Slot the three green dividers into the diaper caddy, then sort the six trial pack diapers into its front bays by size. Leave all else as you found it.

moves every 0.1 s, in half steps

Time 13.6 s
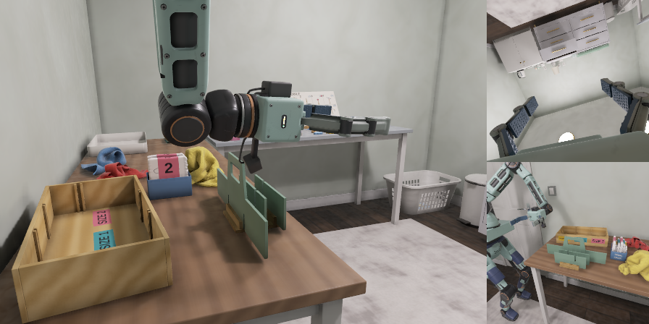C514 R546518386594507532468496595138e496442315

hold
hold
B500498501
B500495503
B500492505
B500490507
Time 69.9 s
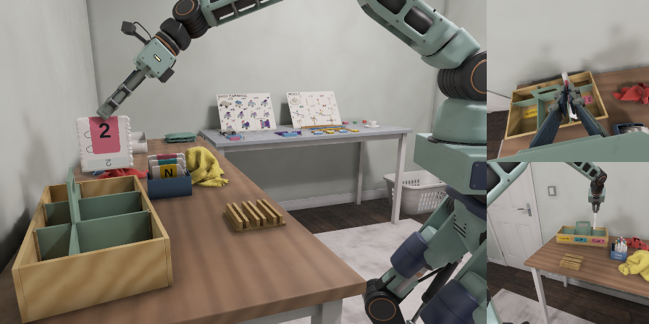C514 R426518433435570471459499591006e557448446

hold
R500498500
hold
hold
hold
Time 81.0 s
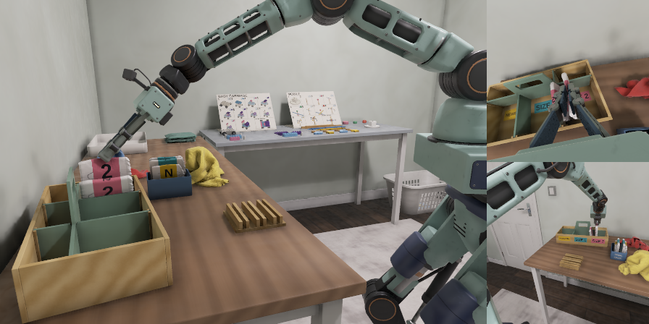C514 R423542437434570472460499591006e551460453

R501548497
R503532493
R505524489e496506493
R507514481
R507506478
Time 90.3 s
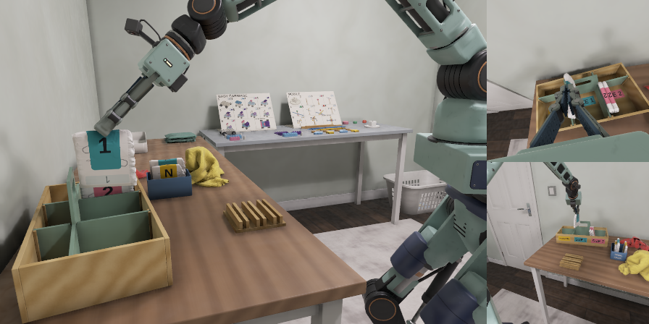C514 R439522401435570471460500591003e565440434

R493568514
R499582506
R500588500
R500582500
R500566500
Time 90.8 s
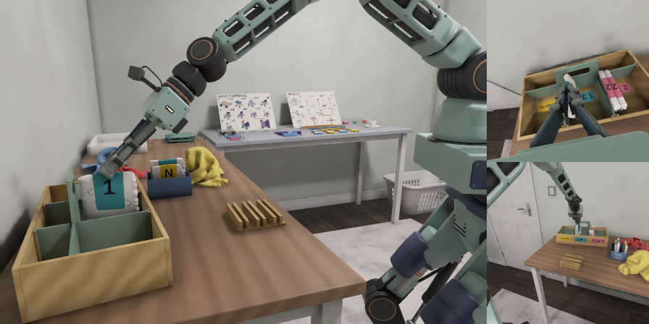C514 R438544403435570471459500591003e557449440

R500552500
R502538496
R504530492
R509518484
R510508479
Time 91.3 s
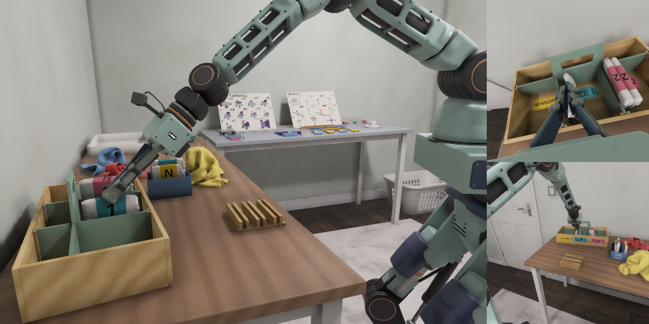C514 R439554402435570471459500591003e553454442

R510500475
R509500477
R506500487
R502500496
hold
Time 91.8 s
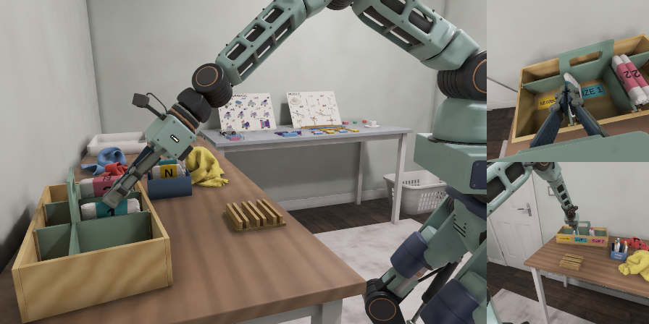C514 R441555397435570471459500591003e554453439

hold
hold
hold
R501500497
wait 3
R500500500500500500514
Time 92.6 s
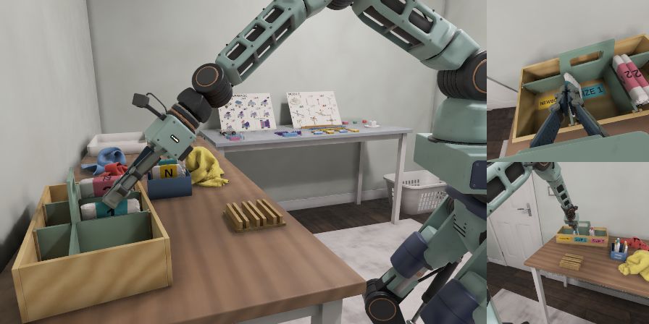C514 R441555397435570471459500591003e554453439

hold
hold
hold
R500486500
R501462502
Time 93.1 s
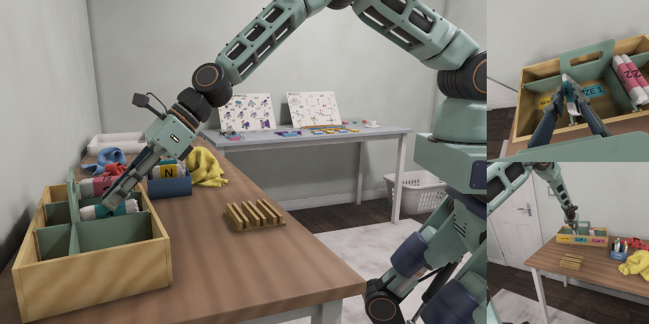C514 R441554397435570471459500591020e554453439

R505444518
R510442551500502500500e530460513
R514458582499504498500e528464539
R518478596499504498500
R518494603500504500500
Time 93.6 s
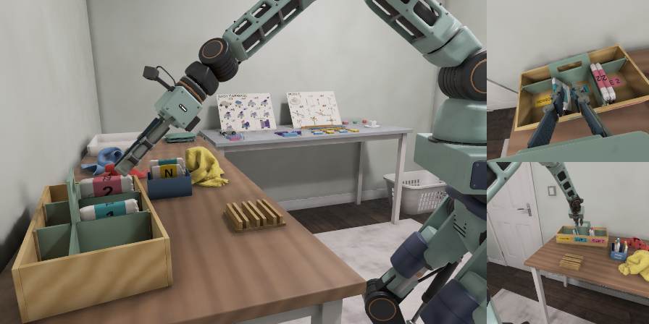C514 R443542409435570472461500592020e561443446

R519498605500504500500
R519500605
R520498607500504500500
R519498605
R520498602500504500500
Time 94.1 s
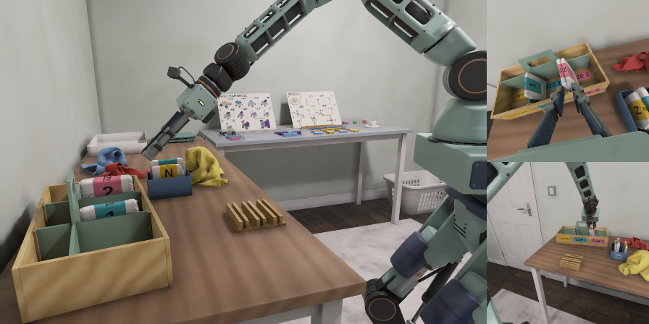C514 R449541441433570474464500593020e567442467

R519500605
R518498603502504499500
R519498605
R519498605500504500500
R519498605e522506541
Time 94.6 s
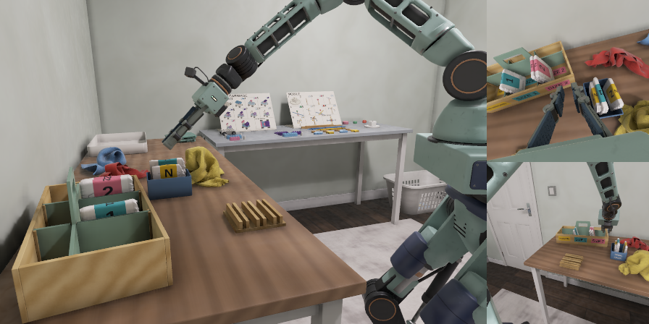C514 R454540470432570477468500595020e575442482

R517498599499504498500e519506533
R516498583e516506528
R513500563500504500500
R506500534
R502500513
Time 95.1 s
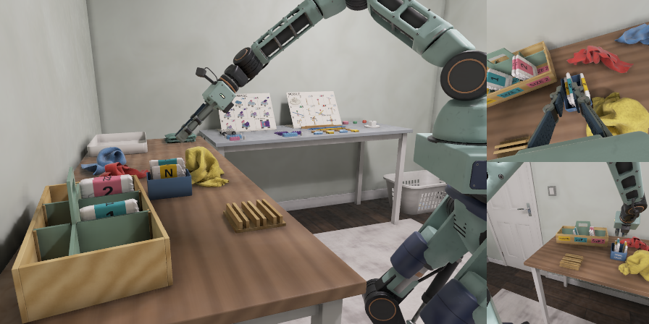C514 R458540489432570478470500595020e578444489

hold
hold
hold
R481512493500500500503
R463526488
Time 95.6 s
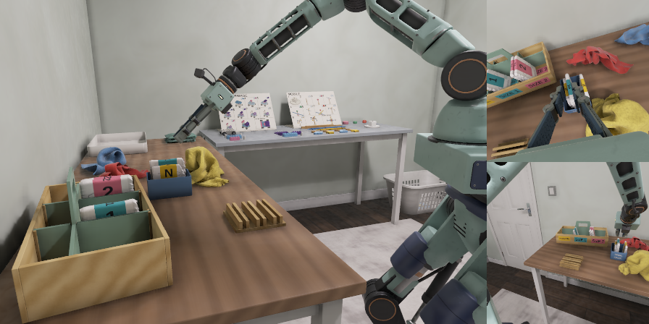C514 R455541489432570478470500595020e577445489

R453540483
R453544483
R469544489
R488540496
R498530501
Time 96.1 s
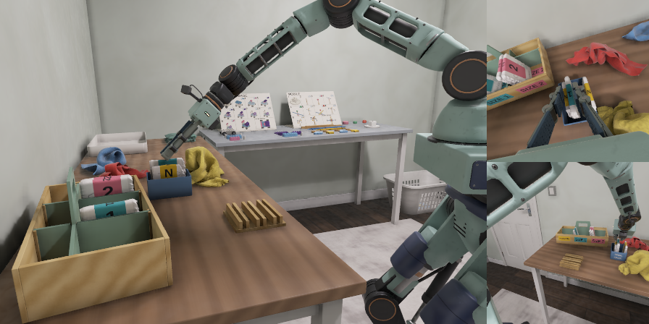C514 R447553486432570478470500595023e568455489

R500524500
R500514500
hold
hold
hold
R500500500500500500486
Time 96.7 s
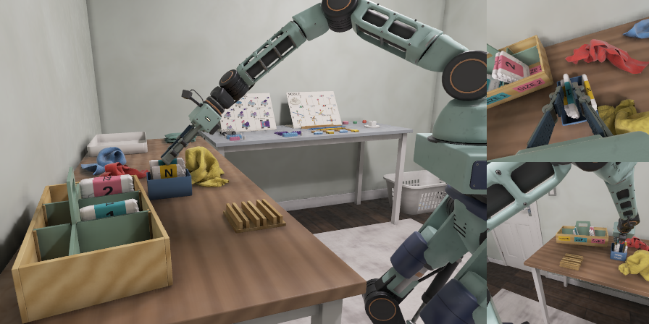C514 R447555486432570479470500595023e567457490

hold
hold
hold
R499496498500500500497
R499480498
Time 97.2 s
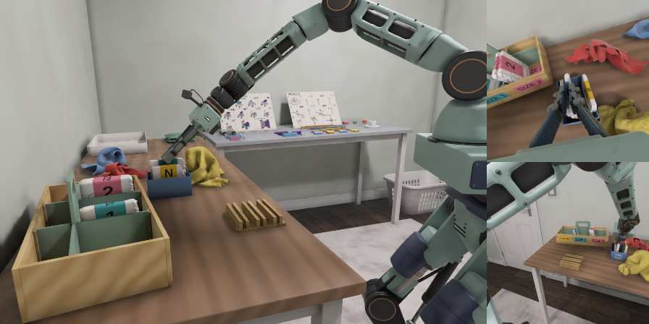C514 R447555486432570479470500595004e567457490

R500462500
R501444502
R500430500
R501412497
R501400494
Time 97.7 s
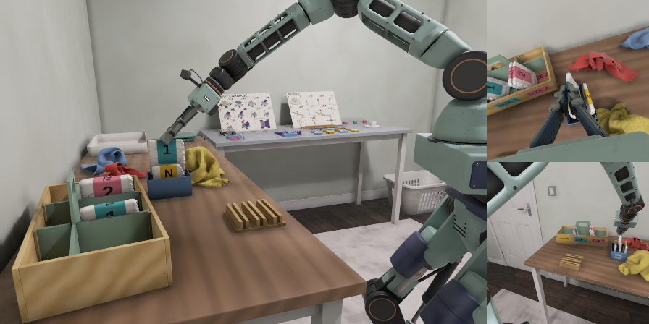C514 R447539486432570479470500596003e571448485

R498402475500498500500
R492418452
R487446422500496500500
R485476402500496500500
R485496395500496500500
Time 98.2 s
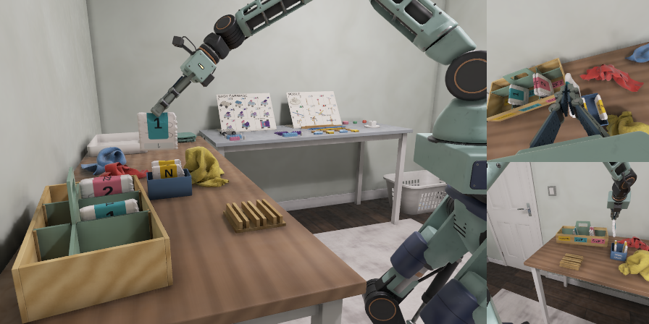C514 R445520470433570477468500595003e573438472

R485502395500496500500
R486502396500494500500
R485500395500494500500
R485502395500496500500
R485502395498496501500
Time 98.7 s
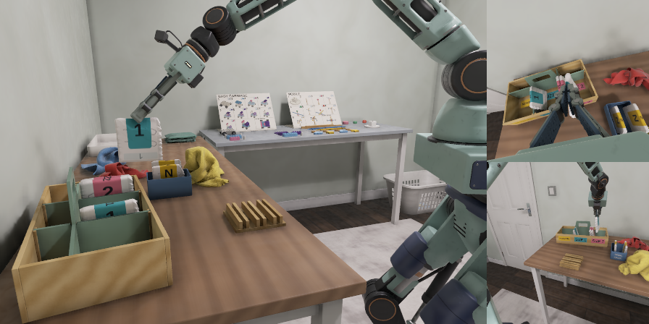C514 R441521441434570474464500593003e569437459

R485502395498496501500
R484502396500496500500
R486502396500494500500e484510436
R488502405e486512442
R491500429500498500500e488510457
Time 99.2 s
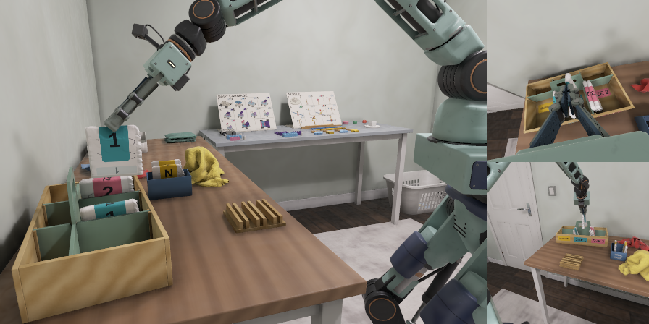C514 R437522413435570471460501592003e564440443

R492500452500498500500e494508473
R496500476e497504488
Re499502498
hold
R501500502
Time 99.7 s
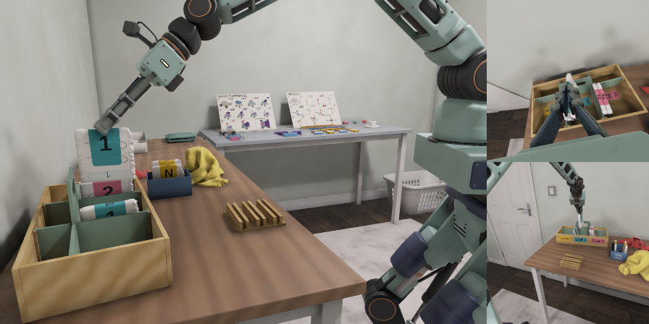C514 R436522406435570471459500591003e563441440

hold
hold
hold
hold
R503526493
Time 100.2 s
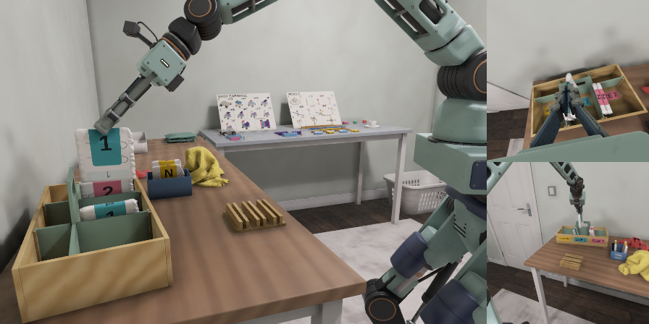C514 R436522406435570471459501591003e563441440

R506554487
R503580491
R501590497
R500592500
R500582500
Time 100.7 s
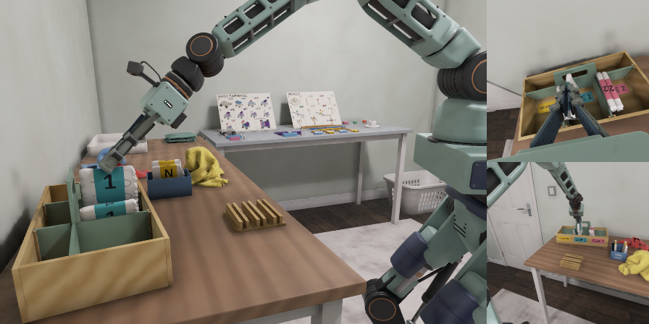C514 R437540405435570471459500591003e557449442

R502566499
R502546499
R503530491
R506518487
R507510488
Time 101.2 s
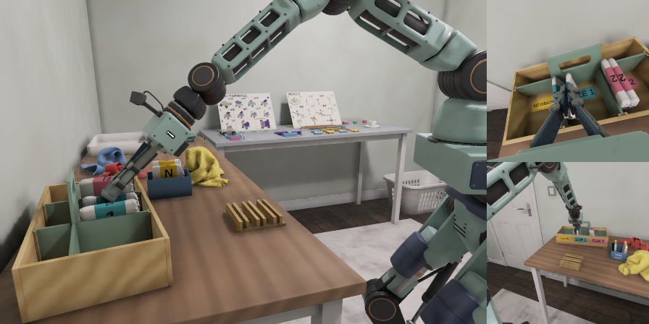C514 R438554403435570471459501591003e553455444

hold
hold
hold
R500500500500500500511
hold
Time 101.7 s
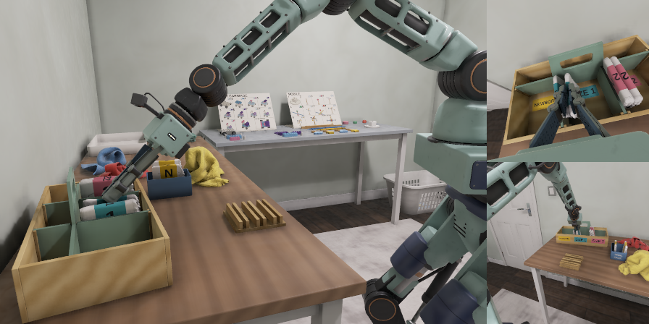C514 R438555402435570471459501591012e553455444

hold
hold
R500486500
R499460503
R504442521
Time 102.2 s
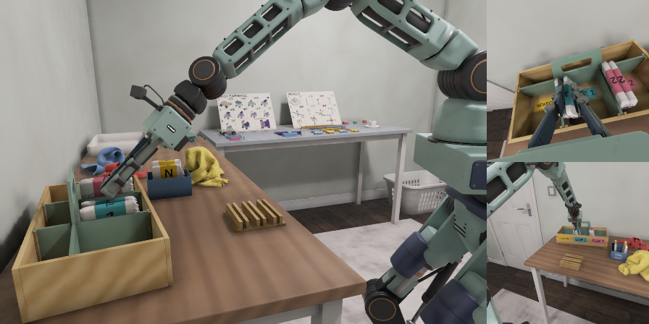C514 R438549403435570471459500591017e554453443

R510444556
R514462587500502500500
R515484603500504500500
R517498606500504500500
R518502608500504500500
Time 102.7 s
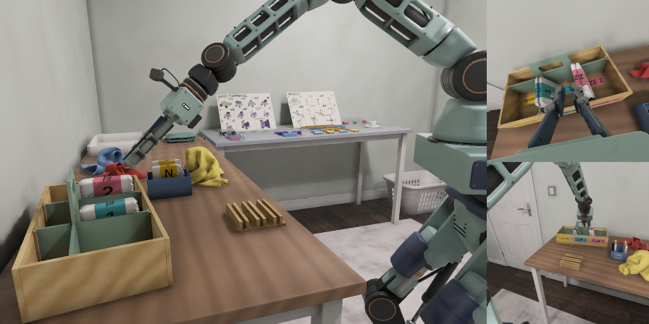C514 R442542428434570473462500592017e561446458

R519502612500504500500
R518502610500504500500e524500566
R518502610
R518500608499504498500
R520502609
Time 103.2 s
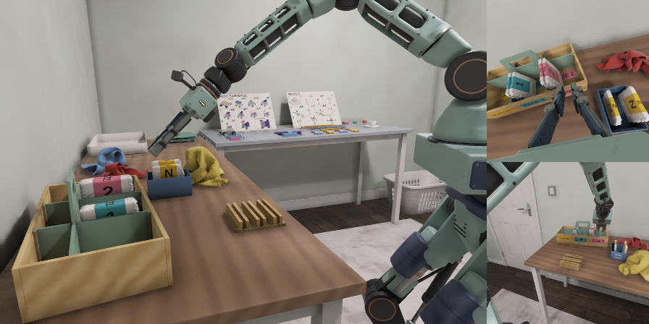C514 R448543458433570475465501594017e568446477

R518502608500504500500
R518502610
R518500608502504499500
R520502607502504499500
R518500603500504500500
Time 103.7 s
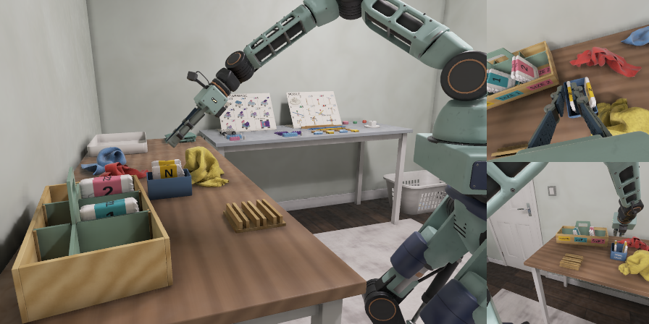C514 R453543487433570477468500595017e575449491

R515502588
R510500565500502500500
R507500539
hold
hold
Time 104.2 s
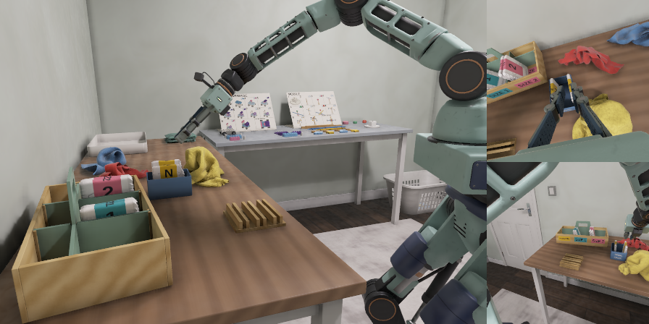C514 R455543500432570478469501595017e578452498

hold
R482512495501502502505
R463526491
R451540484
R452546486
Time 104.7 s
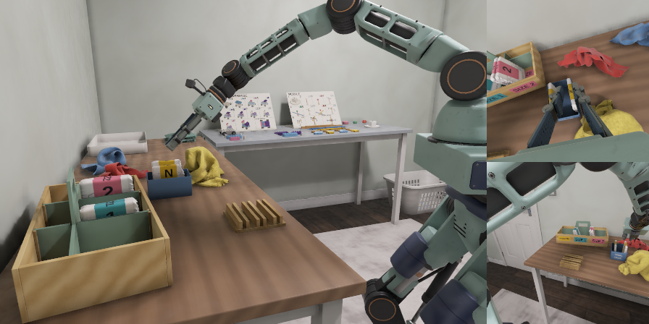C514 R447549497432570478470500595022e572458496

R468546492
R486538497
R497530499
R502524499
R500514500
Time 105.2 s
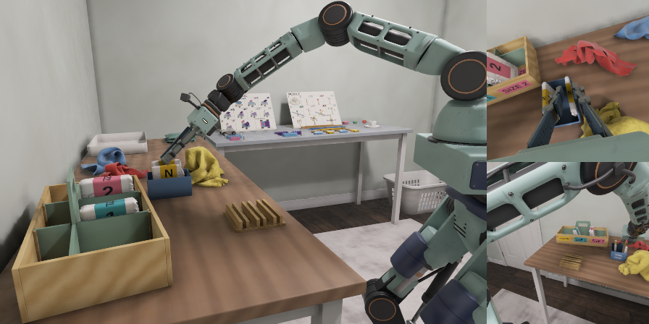C514 R444558497432570479470500595022e567466497

R500504500
hold
hold
R500500500500498500486
hold
hold
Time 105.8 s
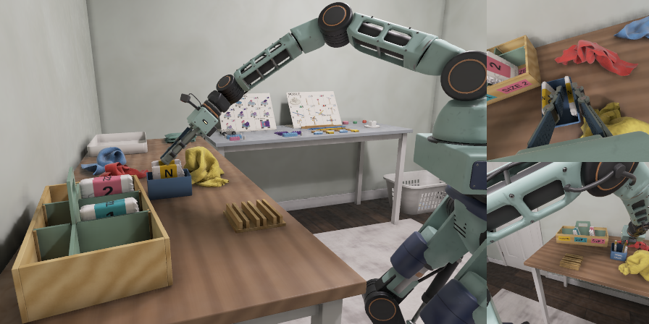C514 R444558497432570478470500595021e567467497

hold
R500496500
R500480500
R502462499
R502442499
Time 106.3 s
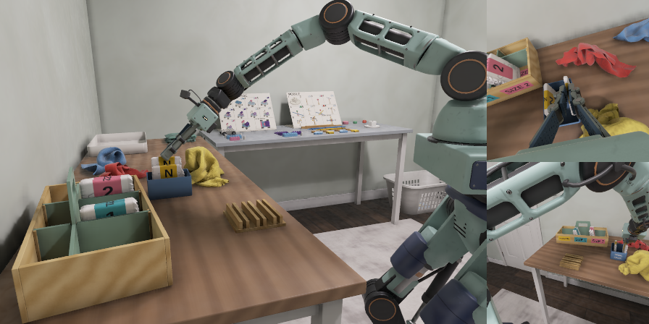C514 R444554497432570478469500595007e568464496

R500430500
R499412498
R501400494
R503402476
R503414450e511442452
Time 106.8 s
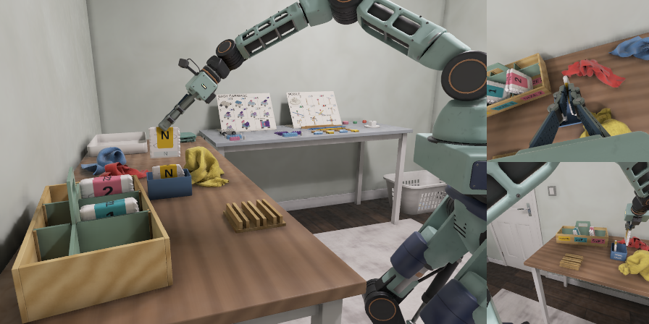C514 R444533496432570479470500595007e572451490

R503446421500498500500
R505476403
R506496397500498500500
R506500393500496500500
R506500393
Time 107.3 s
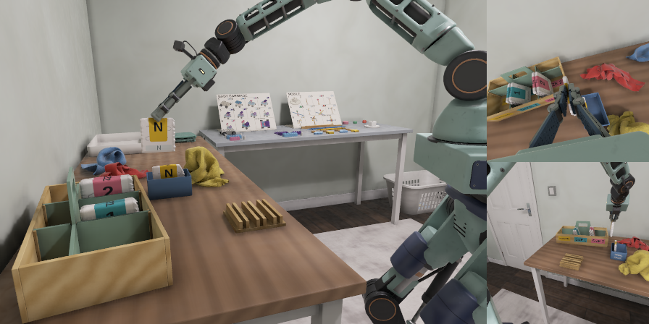C514 R446523469432570477468499595007e574440477

R506502393500496500500
R507502395
R507502395500496500500
R508500392
R507500395500496500500
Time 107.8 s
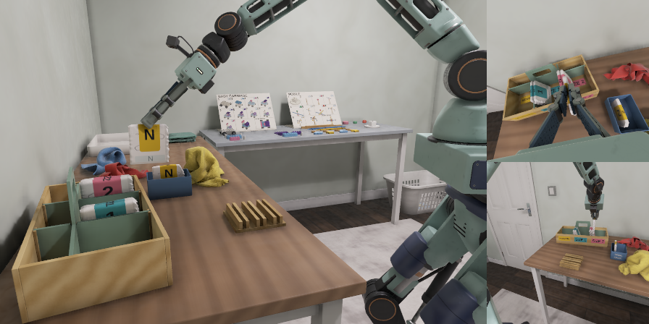C514 R448524440433570476465499594007e573435463

R506500393
R505500396500498500500
R508502392502496499500
R507502395
R508500392500498500500
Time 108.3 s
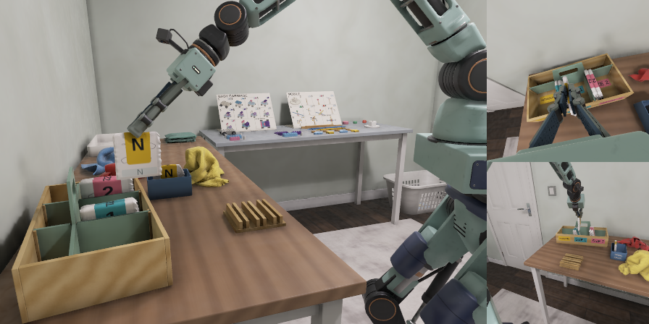C514 R449524414434570474462499593007e572433445

R508500392500498500500
R507500395500496500500
R506502393
R506502397500498500500
R507500402
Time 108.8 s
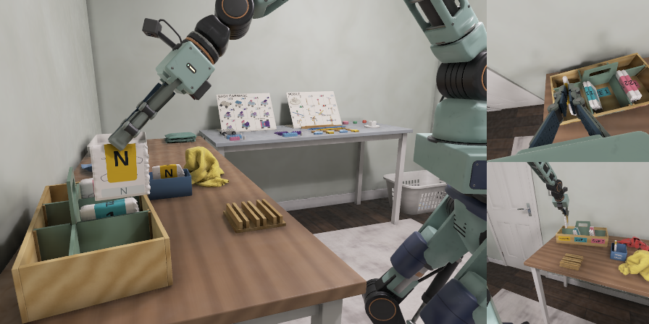C514 R451525385435571473460499592007e572435425

R505500427498498501500
R504500452
R500498478
hold
hold
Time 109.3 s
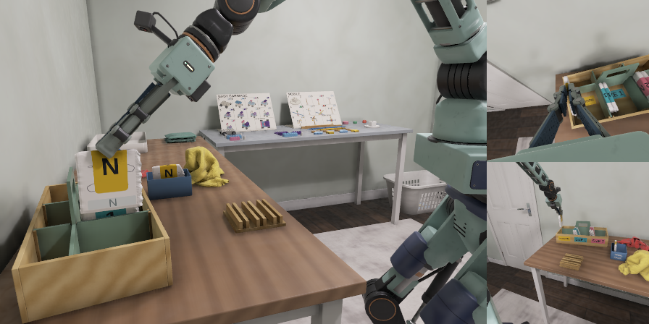C514 R453525370434570472459499591007e573437417

R501502502
hold
hold
hold
hold
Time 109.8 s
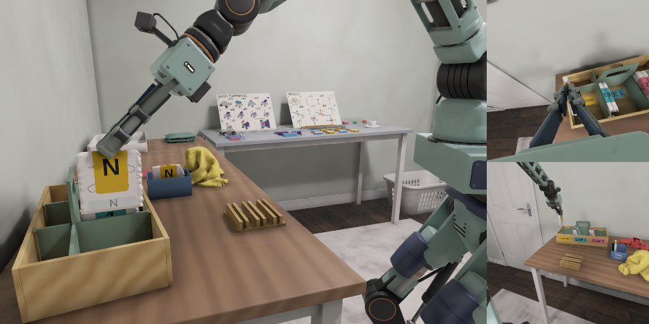C514 R453525371434570472459499591007e573437417

hold
hold
hold
R500522500
R499548498
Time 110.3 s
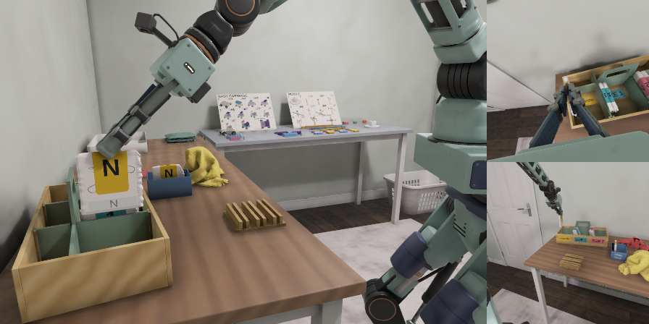C514 R453526371434570472459499591007e572437417

R499574498
R497582499
R498584501
R500582500
R500566500
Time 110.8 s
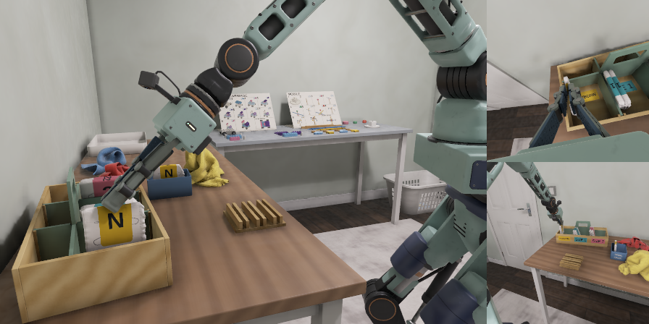C514 R452546370435570472459499591007e564446417

R500548500
R502534496
R506528491
R509518484
R509508482
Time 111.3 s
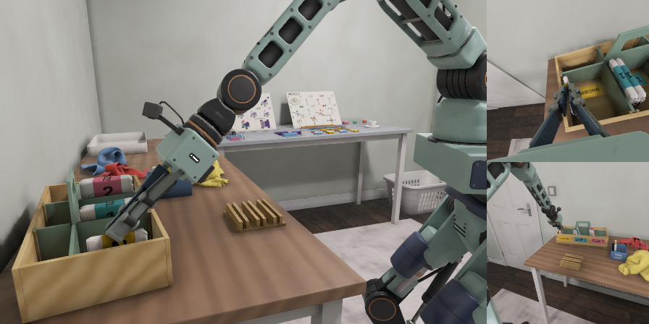C514 R453557369435570472459499591007e560451416

R508500487
hold
hold
hold
R499500498502498499514
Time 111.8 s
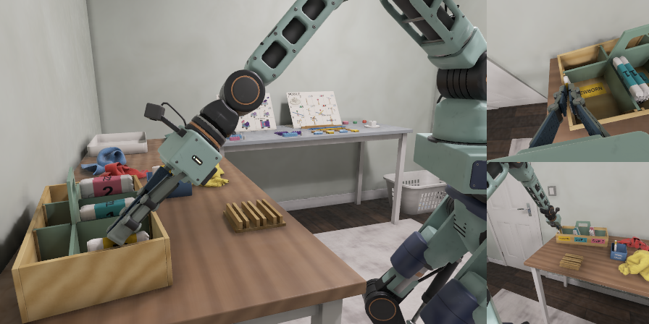C514 R454557367434570472459499591007e561451414

hold
R500500500500500500500
hold
R500496500
R500474500
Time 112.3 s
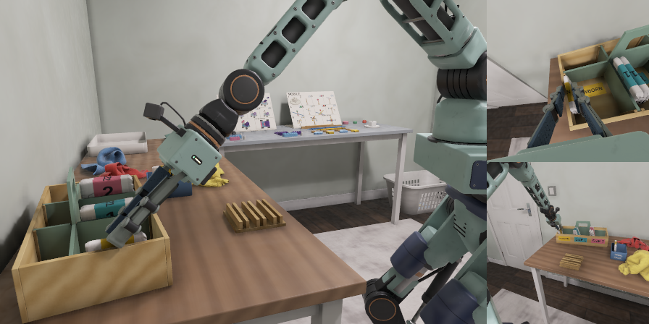C514 R454557367435570472459499591021e561451414

R500450507
R502440535
R503450570500502500500
R504472593500504500500
R504490603500504500500
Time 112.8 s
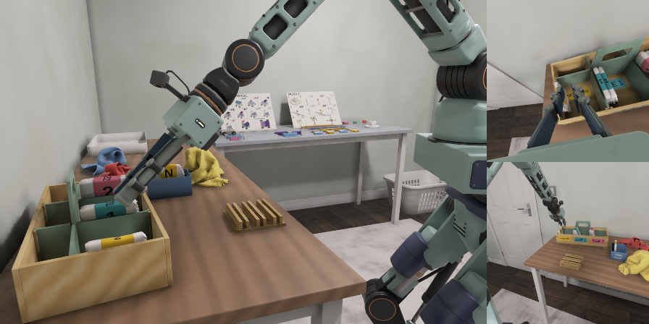C514 R455545380434570473460498592021e566441425

R503498606
R504500610499504498500
R504498608
R504500608500502500500
R504500610500504500500
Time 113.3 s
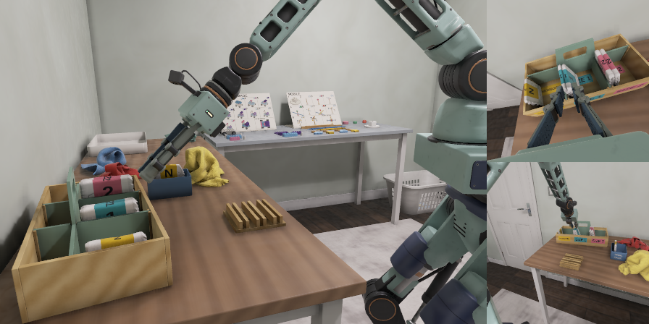C514 R456544409433570474463499593021e566438450

R503498606
R503500606500504500500
R504500608
R505500609499504498500
R505498609
